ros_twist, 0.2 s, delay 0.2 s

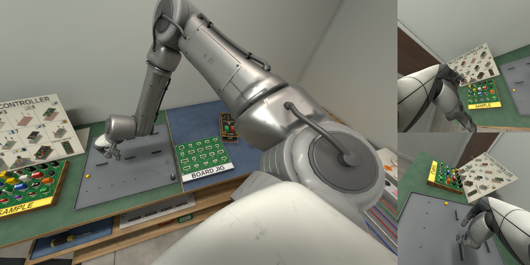R 612 23 99, 2 2 -100, 81 58 3, 10, tips 15 32 134, 16 69 136, 7 47 80, -11 44 72. L 579 347 417, 0 0 -100, -100 0 0, 104, tips 9 10 133, 25 -112 135, 6 -113 135, -11 -113 131. Base. Head -39 48. Camera 117 -47 642, 51 -42 -75, -63 -77 0

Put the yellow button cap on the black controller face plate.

right_twist: {linear: {x: 0.074, y: 0.209, z: -0.003}, angular: {x: 0.00, y: -0.02, z: -0.67}}
right_gripper: {position: 0.011}
right_thumb: {thumb_x: 0.000, thumb_y: 0.000, thumb_z: 0.000}
right_index: {index_x: 0.000, index_y: 0.000, index_z: 0.000}
right_middle: {middle_x: 0.000, middle_y: 0.000, middle_z: 0.000}
right_ring: {ring_x: 0.000, ring_y: 0.000, ring_z: 0.000}
left_twist: {linear: {x: 0.000, y: -0.002, z: 0.001}, angular: {x: 0.00, y: 0.00, z: 0.00}}
left_gripper: {position: 0.104}
left_thumb: {thumb_x: 0.000, thumb_y: 0.000, thumb_z: 0.000}
left_index: {index_x: 0.000, index_y: 0.000, index_z: 0.000}
left_middle: {middle_x: 0.000, middle_y: 0.000, middle_z: 0.000}
left_ring: {ring_x: 0.000, ring_y: 0.000, ring_z: 0.000}
cmd_vel: {linear: {x: 0.000, y: 0.000}, angular: {z: 0.00}}
head: {pan: 0.00, tilt: 0.00}
